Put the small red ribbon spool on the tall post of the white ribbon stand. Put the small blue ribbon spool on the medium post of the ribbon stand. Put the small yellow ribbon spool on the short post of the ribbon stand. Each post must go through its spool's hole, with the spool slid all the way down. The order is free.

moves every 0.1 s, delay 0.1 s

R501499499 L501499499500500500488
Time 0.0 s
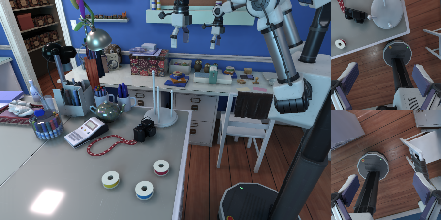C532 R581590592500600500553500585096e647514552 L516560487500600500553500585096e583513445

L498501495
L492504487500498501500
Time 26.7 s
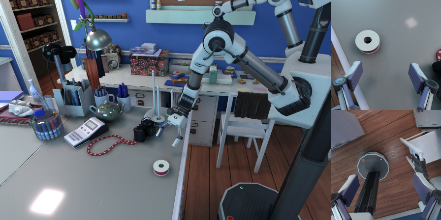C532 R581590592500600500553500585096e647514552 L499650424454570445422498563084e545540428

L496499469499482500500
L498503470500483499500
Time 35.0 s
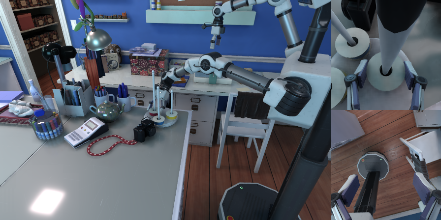C532 R581590592500600500553500585096e647514552 L483660503461571441417500556064e555582488

hold
hold
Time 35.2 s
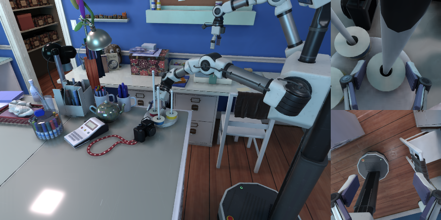C532 R582590592500600500553500585096e647514552 L483660503461571441417500556075e555582488

hold
hold
L505492504
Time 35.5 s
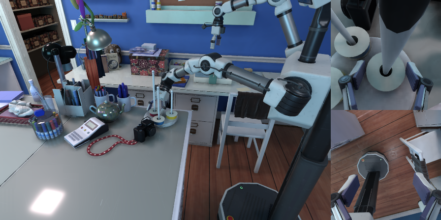C532 R581590593500600500553500585096e647514552 L483660503461571441417500556075e555582488

L508485511
L512477518
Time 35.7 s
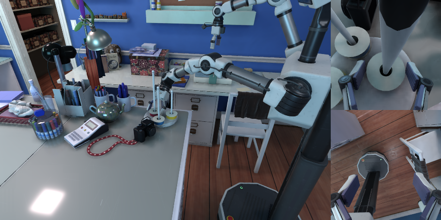C532 R581590592500600500553500585096e647514552 L484658505461571441417500556075e557581489

L515472523
L516467527
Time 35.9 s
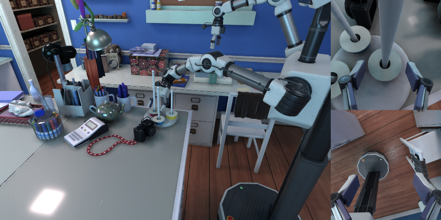C532 R581590592500600500553500585096e647514552 L486653509460571441417500556075e559579491

L516466530
L514468528
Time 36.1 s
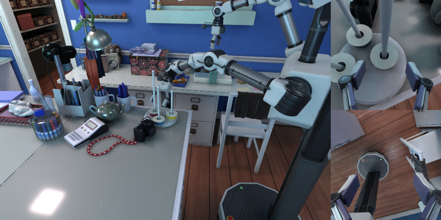C532 R582590593500600500553500585096e647514552 L489648514460571441417500556075e561579492

L512473523
L508480515
